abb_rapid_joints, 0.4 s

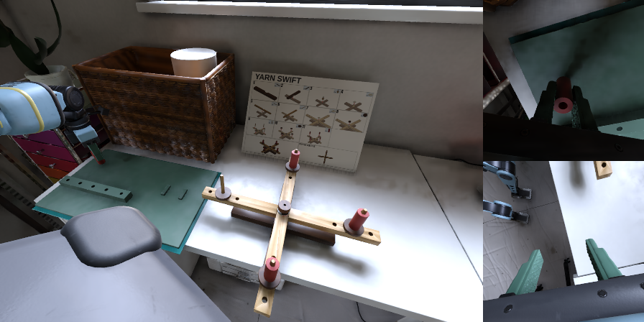R joints 112 45 -68 92 102 -96 -63, 533 -211 181, -13 33 -93, 93 37 0, 62. L joints 128 94 -110 57 97 -78 -42, 305 793 53, 0 0 -100, -8 -100 0, 22. Torso joints 336. Base. Head 39 41. Camera 202 54 509, 58 48 -66, 64 -77 0
T_ROB_R: MoveAbsJ [111.7,45.1,-67.8,92.2,102.4,-96.2,-63.2], vmax, fine, tool0;
T_ROB_R: g_MoveTo 62.3;
T_ROB_L: MoveAbsJ [127.6,93.6,-110.2,57.1,97.4,-77.7,-41.9], vmax, fine, tool0;
T_ROB_L: g_MoveTo 21.7;
Set_torso [335.9];
Set_base [0.0,0.0,0.0];
Set_head [39.4,41.4];

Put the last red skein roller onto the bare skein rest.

T_ROB_L: MoveAbsJ [129.5,98.4,-101.2,74.1,89.7,-86.2,-28.8], vmax, fine, tool0;
T_ROB_L: g_MoveTo 0.0;
Set_base [-0.1,0.2,0.0];
